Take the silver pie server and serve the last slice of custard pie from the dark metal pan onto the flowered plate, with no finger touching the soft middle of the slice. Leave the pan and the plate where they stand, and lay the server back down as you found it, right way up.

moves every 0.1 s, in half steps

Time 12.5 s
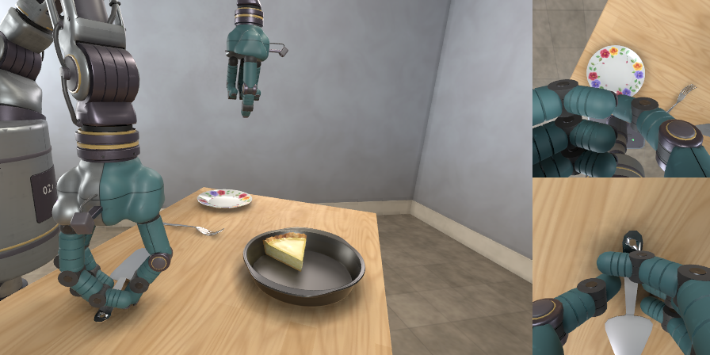C515 R442586366500600500401500486026t500485731i537487713m500539734r463539734e400399393 L485514496500600500522500403000t500500732i537482673m500482673r463482673e378398514

R495526502t500498502m500499501r500499501
Rt500497503m500498501r500498501
hold
hold
R493524501498502499500
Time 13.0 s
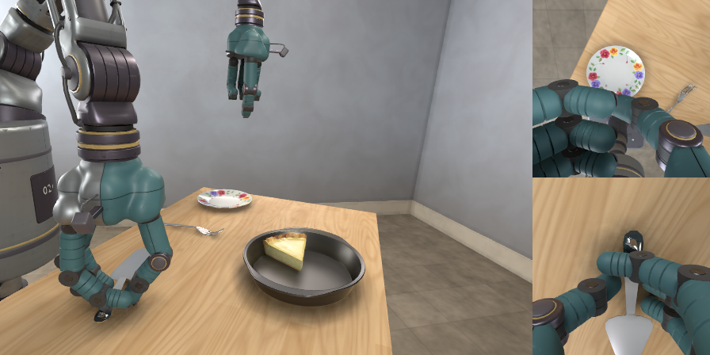C515 R443586366500600500401500486026t500485732i537487713m500540735r463539735e400399393 L485514496500600500522500403000t500500732i537482673m500482673r463482673e379398514

hold
hold
Rt500499500m500490500r500499500
Rt500498500m500493502
hold
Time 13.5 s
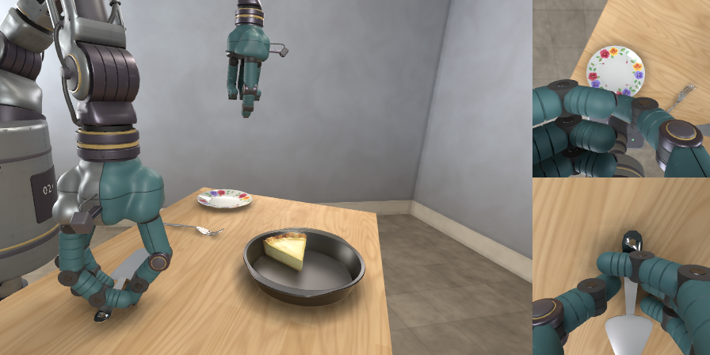C515 R442586366500600500401500487024t500484732i537487713m500537735r463538735e400399393 L485514496500600500522500403000t500500732i537482673m500482673r463482673e379398514

hold
hold
Rt500501502
Rt500502502
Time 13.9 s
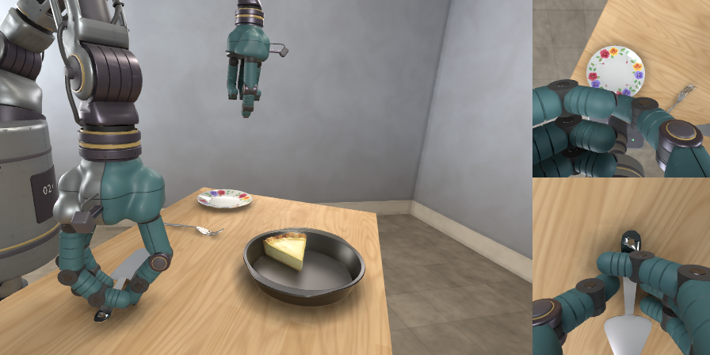C515 R442586366499600500401499487024t500484731i537487713m500536735r463538735e400399395 L485514496500600500522500403000t500500732i537482673m500482673r463482673e379398514

hold
R496524500
hold
hold
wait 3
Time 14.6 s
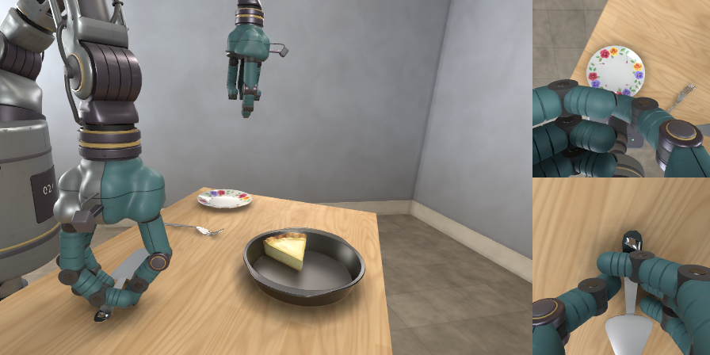C515 R442586366499600500401499487024t500485733i537487713m500537736r463538735e400399394 L485514496500600500522500403000t500500732i537482673m500482673r463482673e379398514

hold
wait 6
R495520502493500497500
R494512504486500496500
R494508504481502494500
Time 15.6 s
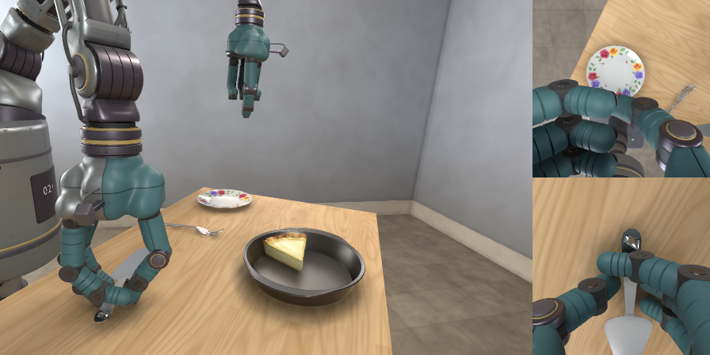C515 R442585366500600494401500487023t500485733i537487713m500536736r463538734e400399399 L486514495500600500522500403000t500500732i537482673m500482673r463482673e379398514

R494506504478502490500t500500498r500501500
R497504503475502487500t500499497r500503502
R498504504472502485500m500497501r500505503
R501504503470502484500t500499500r500503503
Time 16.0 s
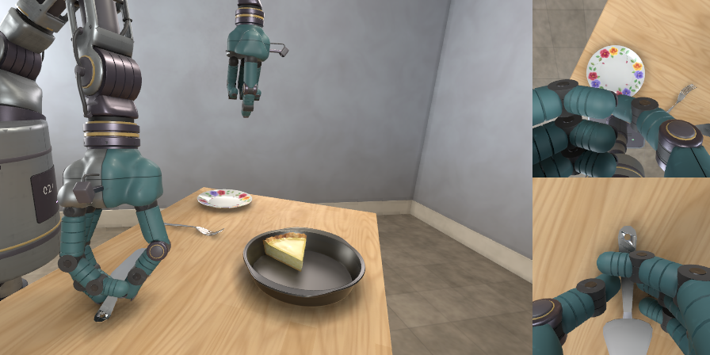C515 R441584367507597479401504488019t500484731i537487713m500532737r463537732e401398416 L485514496500600500522500403000t500500732i537482673m500482673r463482673e379398514

R502506501468502483500t500500501r500501503
R503508499469502482500r500500503
R503510497469502482500r500498503
R504512495472502483500r500496503
